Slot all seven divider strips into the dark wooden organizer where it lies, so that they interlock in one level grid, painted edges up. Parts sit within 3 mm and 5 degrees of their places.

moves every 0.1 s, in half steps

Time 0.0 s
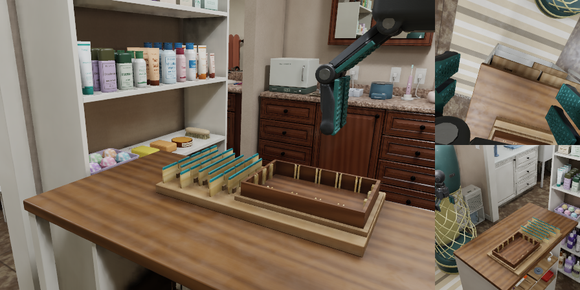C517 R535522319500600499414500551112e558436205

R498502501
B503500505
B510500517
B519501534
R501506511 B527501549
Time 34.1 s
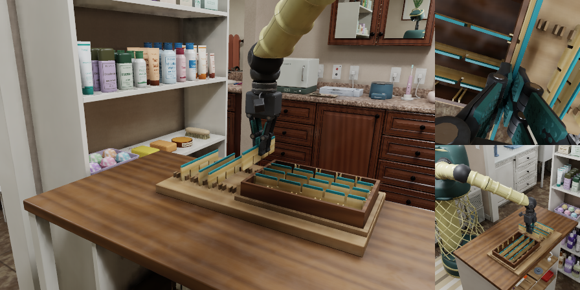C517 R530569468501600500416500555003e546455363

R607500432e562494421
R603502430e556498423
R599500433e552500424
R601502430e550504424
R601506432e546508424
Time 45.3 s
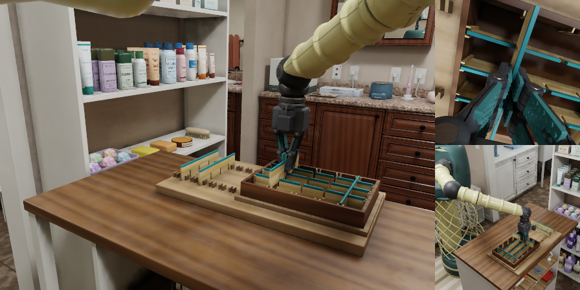C517 R542578460499600497584499446003e560475352

R498528498506500497500
R498534498
R498534498e500514504
R498528498e500512502
R498520500e500510502
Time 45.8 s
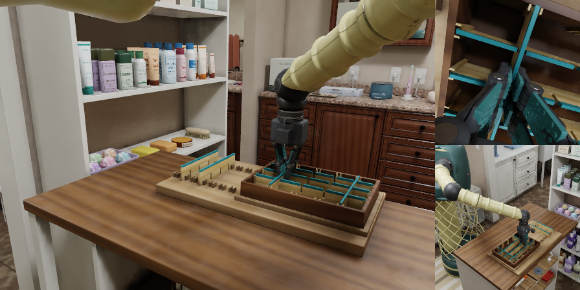C517 R542586459500600500584500445003e560478352

R498510500e500500500
R498504500e500496500
Re502498498
hold
hold
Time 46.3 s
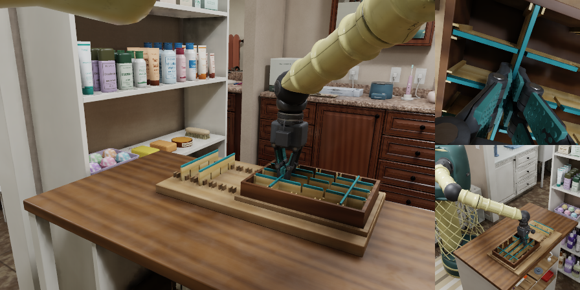C517 R542587459500600500584500445003e560479353

R498504500500500500513
hold
hold
hold
R500496498
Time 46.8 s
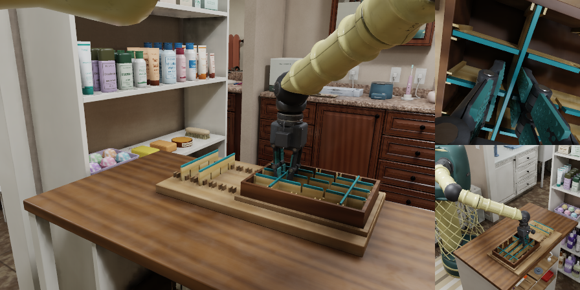C517 R542587460500600499584500445019e560479353

R500478498
R496458500
R485430510
R470416523e491462505
R443434547e471472533
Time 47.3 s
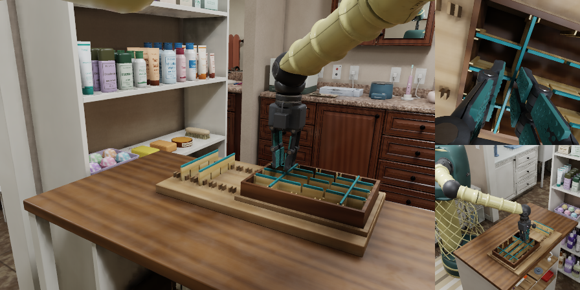C517 R539574462500600500584500445019e560473352

R417466570e451486562
R404490581
R402502581
R406502579e428504574
R406500579502500500500e424510575
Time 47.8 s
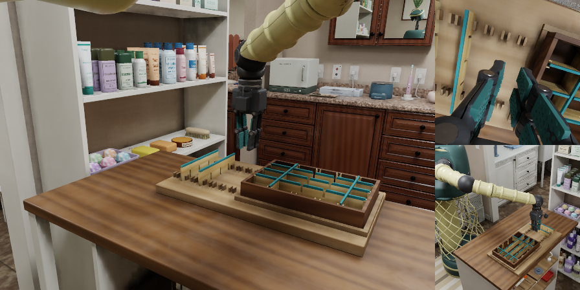C517 R516569482500600499584500445019e542472372

R406502579e419510571
R408504579e417512566
R417504568e422516559
R430502558e431516548
R452502540
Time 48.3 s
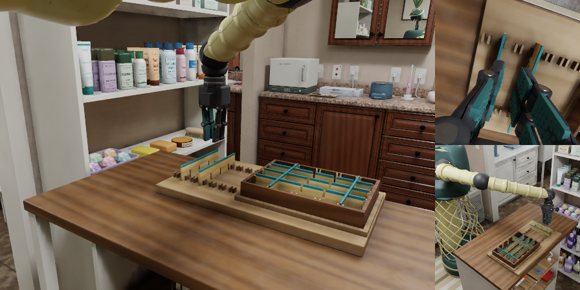C517 R494569501500600499584500445019e521478390

R469502526
R485500512
hold
hold
R500502500
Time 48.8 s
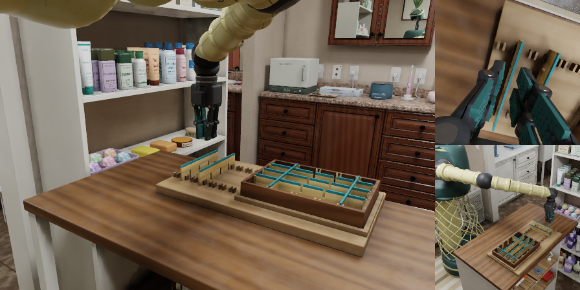C517 R489569504500600500584500445019e516478392

R498504498
R492510485
R486516467
R483524456
R481532452
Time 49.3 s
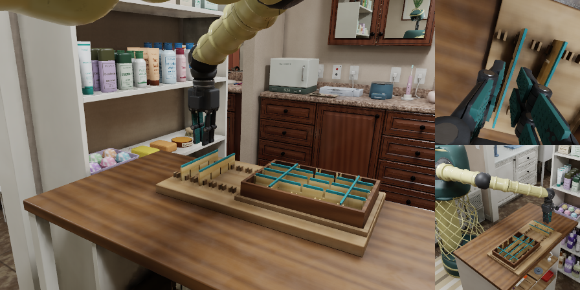C517 R487572500500600500584500445019e520477390

R481540458
R487544469e519508488
R492548483e508518497
R497548494e500522502
R500542500
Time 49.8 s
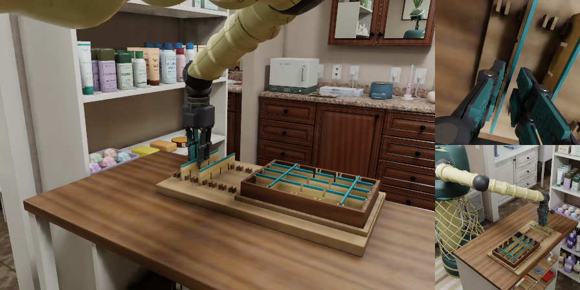C517 R484584492500600500584500445019e523480388

R498534500
R498518500
hold
hold
R498500500500500500481
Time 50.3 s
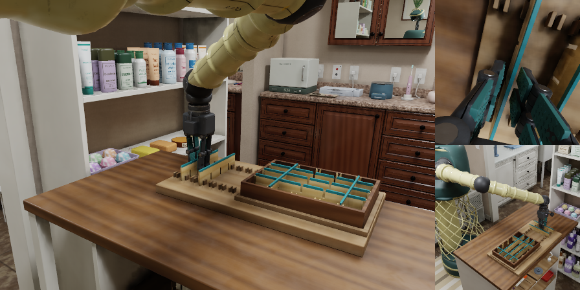C517 R484588492500600500584500445019e522483389

hold
hold
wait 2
R500502500
hold
hold
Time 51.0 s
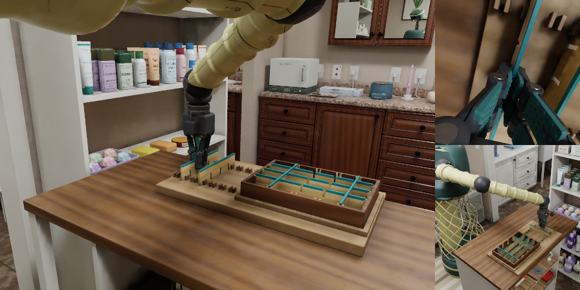C517 R484588492500600500584500445003e522483389

R500480498
R502454498
R509422493500502500500e520450482
R521408486500508500500e531446472
R549430470500534500500e548450458
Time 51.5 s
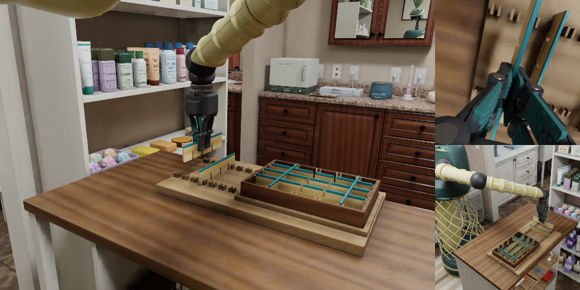C517 R487571490500600501581500441003e527474385

R574466456498560502500e559464449
R581492453498578502500
R576500457498584502500
R568502458498588500500e540476459
R566500458498588500500e540478457
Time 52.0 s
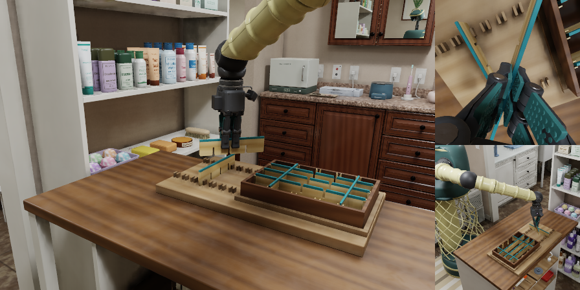C517 R507569478499600500519500402003e540467373

R566500458500586500500e538478458
R568500460500588500500e536478458
R568502460498588500500e532480460
R566500460498588500500e530480460
R566502458498588500500e529478456
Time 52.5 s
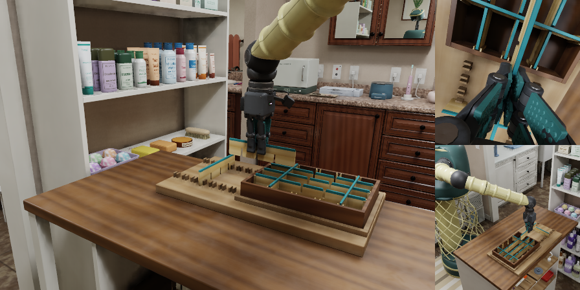C517 R526569467500600500441500419003e550462362

R566500458500588500500e529480456
R566500460500586500500e528482459
R568502460498588500500e525482457
R566502460498588500500e524484459
R566502460500588500500
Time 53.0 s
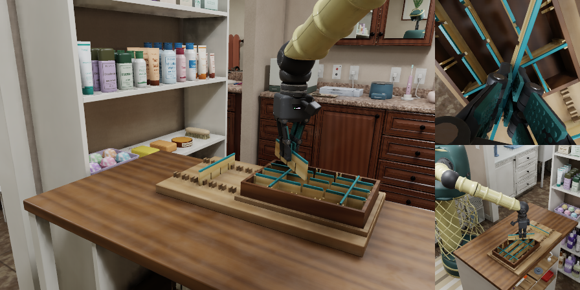C517 R544569456500600500401500488003e557458351

R566504460500588500500
R568506458500586500500e520488464
R570506458498572500500e522494461
R568508458498558500500e522496459
R553506468500536500500e519498468
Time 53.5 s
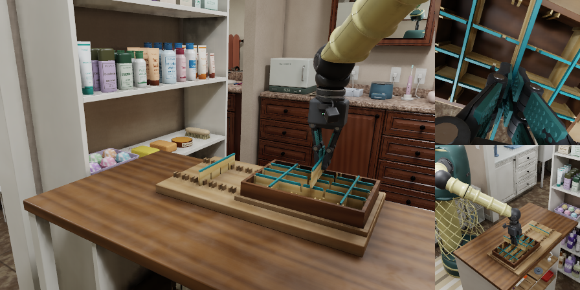C517 R563571446499600500415500552003e563457341

R536504478500514498500e512498479
R515502490
hold
R498500500500500500500
R498500500
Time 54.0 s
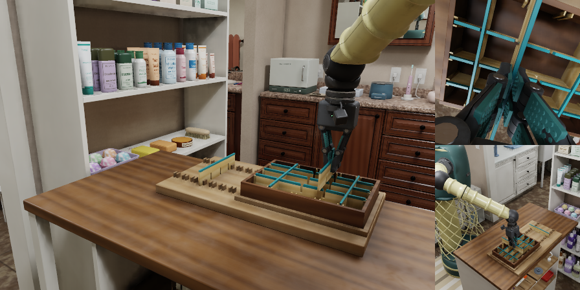C517 R566571444500600500416500555003e564457338

R498502500
R498510500504502496500
R500516500509502493500
R500518500
R498518500
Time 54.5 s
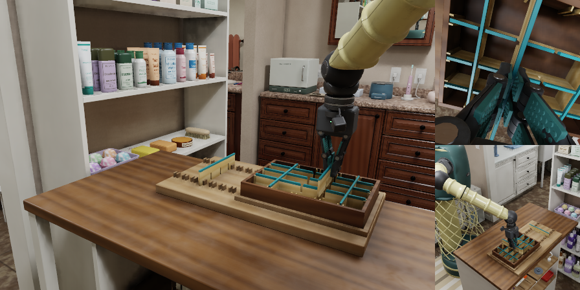C517 R566574444503600504417500555003e565457338

R496518498
R495516494
R496512496496500502500
R498514500492500505500
R500522502492500505500
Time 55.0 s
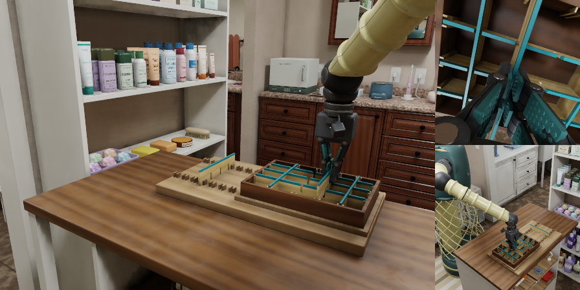C517 R566578443501600500417500555003e564459340

R500530504496500502500
R500532502e499516510
R500530500e501516508
R500528500e500510504
R498522500e500508504
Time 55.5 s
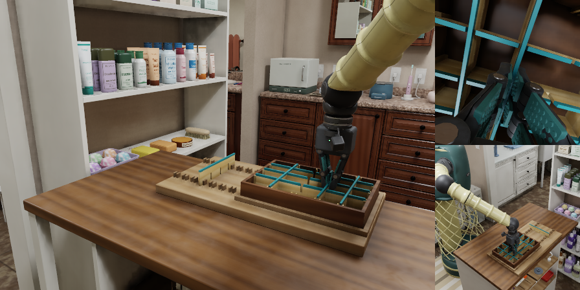C517 R566586444500600499417500555003e563463343

R498512500
hold
hold
R498506500500500500513
hold
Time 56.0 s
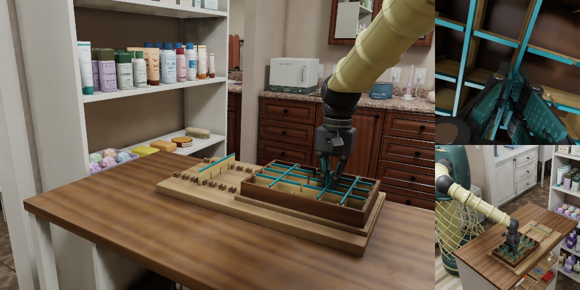C517 R566587444500600499417500555008e563464344

hold
hold
R498486498
R498462498
R486436504
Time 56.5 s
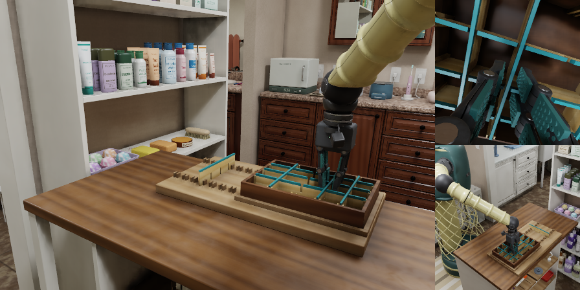C517 R566582444500600499417500555019e563462342

R465416514e495454489
R435424527e483456508
R402456541e468464536
R381486551e454472557
R373500556e447480568
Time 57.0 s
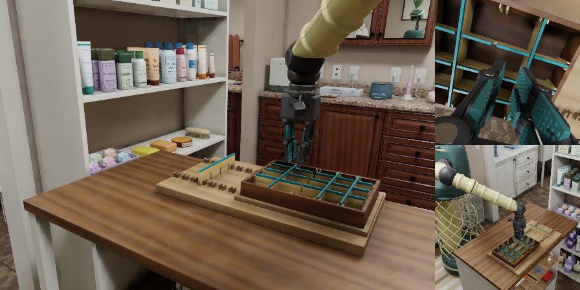C517 R543569454500600499417500555019e557453348

R377502554e445484566
R377500552e443486565
R377502550e441488563
R375504552502498500500e437490563
R383502551e436492559
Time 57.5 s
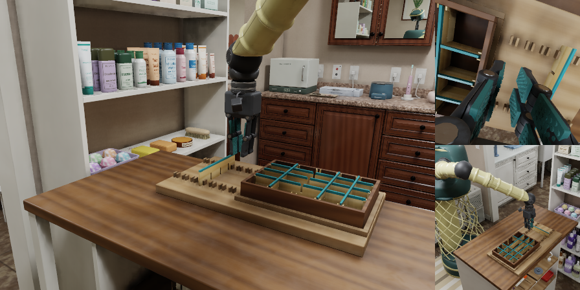C517 R510569468501600500416501555019e540451367

R396502544e441496553
R417502533e454498539
R444502522
R471502513
R489500505
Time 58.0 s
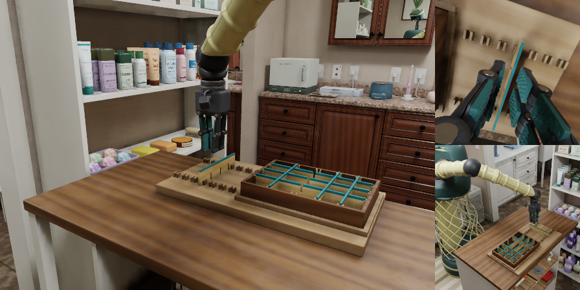C517 R494569475501600500416501555019e529451378

hold
hold
hold
hold
R506510515
R514520533
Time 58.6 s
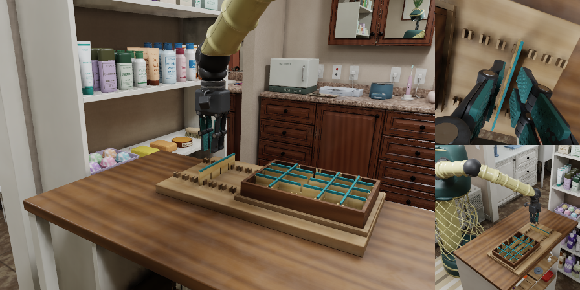C517 R495570476500600500416500554019e528452378

R519528544
R519534548500502500500
R517538542e487546524
R513544531
R508548515
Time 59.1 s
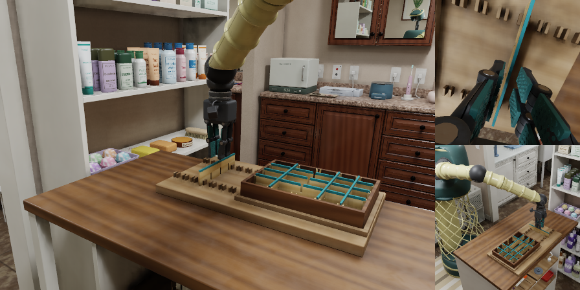C517 R499578486500600499417500555019e524464385

R501548506
R498542500
R498532500
R500518500
hold
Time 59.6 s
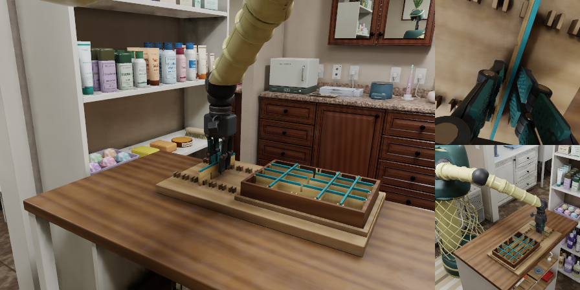C517 R500588488500600499417500555019e522469388

hold
R500500498500500500481
hold
R500502500
hold
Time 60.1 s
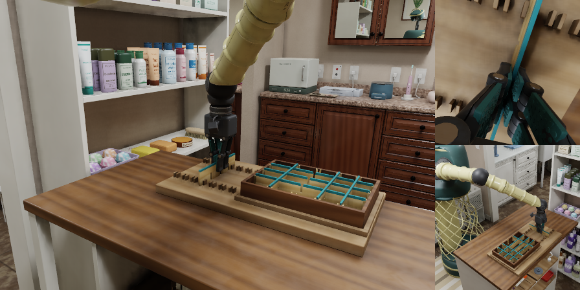C517 R500588487500600499417500555003e522469387

hold
hold
R498482500
R500458498
R506424495e519452476
R517410486
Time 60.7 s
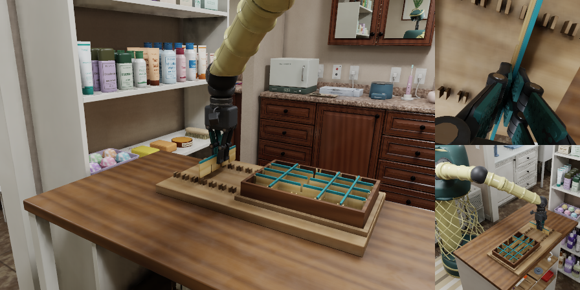C517 R500580487500600500417500555003e524464385

R549428466
R580464445e564464439
R597490435e575480431
R605500432e573486430
R601502434e567488430
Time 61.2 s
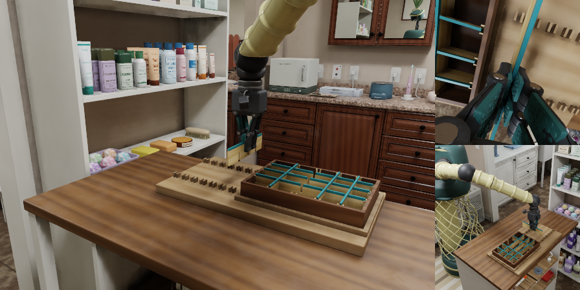C517 R521569474500600500417500555003e540455369

R597502433e563492429
R599502433e560494427
R597506435e555498430
R588508442e547500436
R571510452
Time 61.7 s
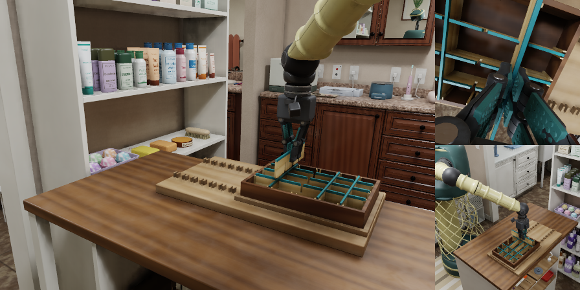C517 R547570456499600500417500555003e556456351

R547506469
R530504479
R513502491
R502502498
R498502500
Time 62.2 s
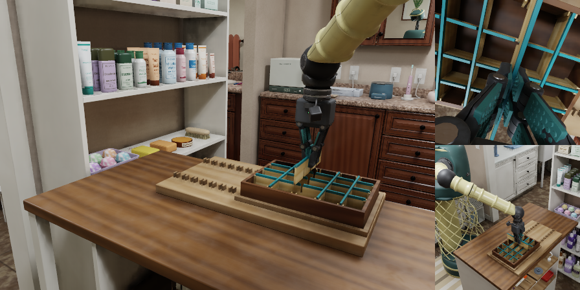C517 R555571451500600500417500555003e559456346

hold
R498502498502500498500
R498510500506500495500
R498516500509498493500
R498520500508498495500
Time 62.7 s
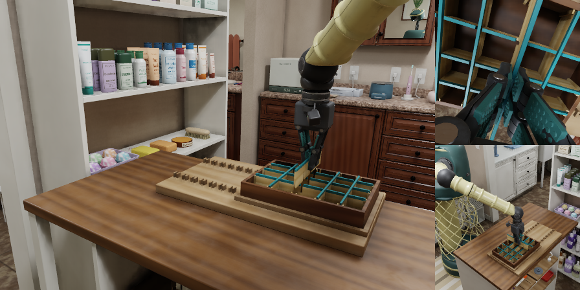C517 R555573451503600503416501555003e559455346

R500520500
R498516498
R496514496e504506498
R496514496496500502500
R498514498492500505500
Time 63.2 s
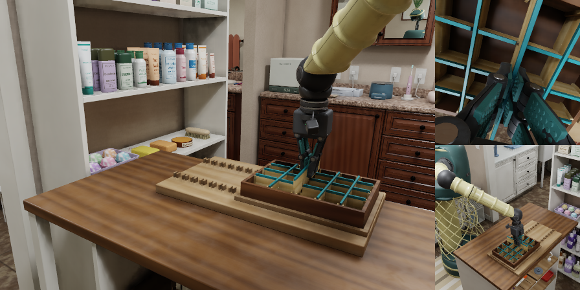C517 R554577451503600503416500555003e560458347

R500522502492500505500
R500530502
R500534502498500500500
R500532500
R500528500
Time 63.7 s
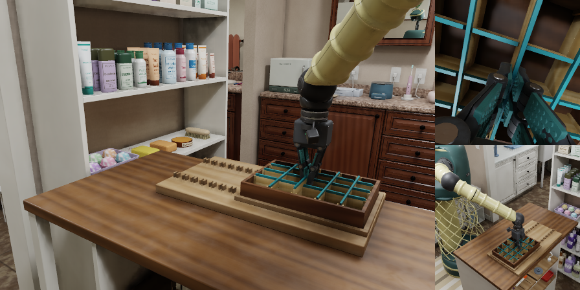C517 R555585451500600499416501555003e558462351

R500520500
hold
hold
R498506500500500500513
hold
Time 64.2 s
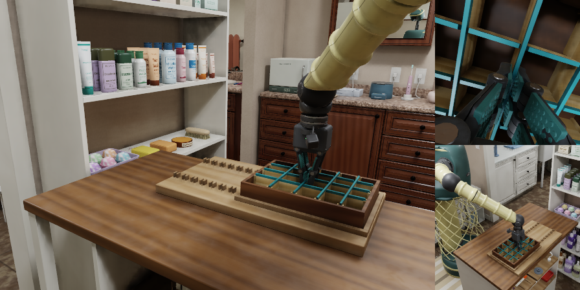C517 R555587451500600499416501555003e558463352

hold
hold
R498496498
R498480498e506488485
R500458498e509478477
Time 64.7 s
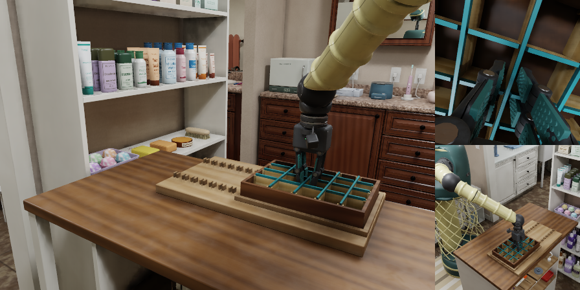C517 R555586451500600499416501555019e558463351

R498426496e509460469
R493400491500500500540e510448461
R485390475500500500540e512440448
R480392462500500500540e515438438
R477406458498500500540e513448440
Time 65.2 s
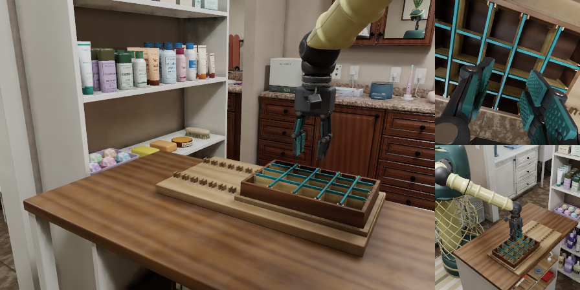C517 R552561446500600500416500555058e562450339

R480424462498500500540e510460449
R485448473498500500538e508472461
R490466483
R495486491
hold
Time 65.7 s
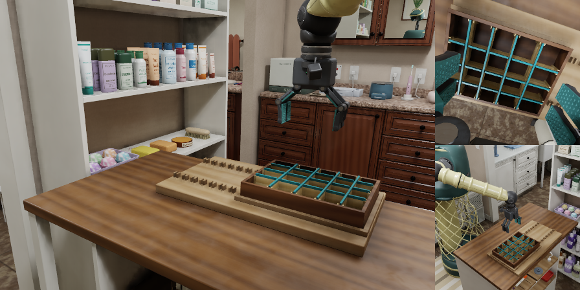C517 R549548440500600500416500555112e564444330

hold
R498502500
hold
hold
hold
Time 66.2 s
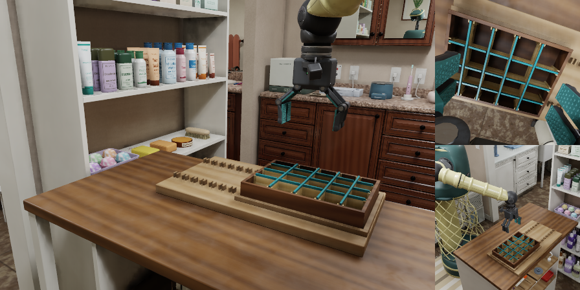C517 R549548440500600499416501555112e563444330

hold
hold
hold
hold
hold
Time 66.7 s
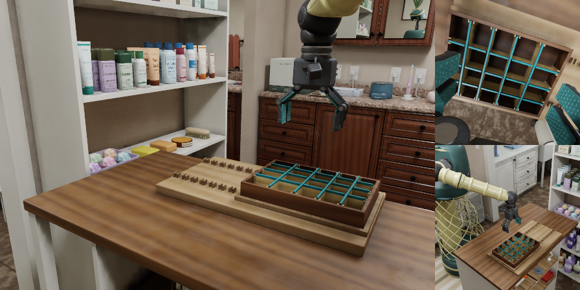C517 R549548440500600499416501555112e563444330

done
